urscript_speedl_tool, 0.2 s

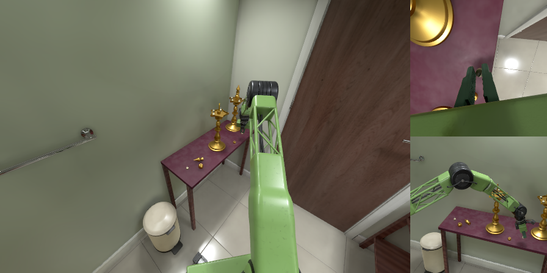R 342 737 1099, 11 95 28, 93 0 -37, 15. Base. Head -9 35. Camera 1504, 0 58 81, 100 0 0

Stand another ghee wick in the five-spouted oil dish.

speedl(in_tool([-0.008, -0.053, -0.218, 0.05, 0.01, -0.15]), a=5)
rq_move(221)
set_base([0.000, 0.000, 0.00])
set_head([0.00, 0.00])
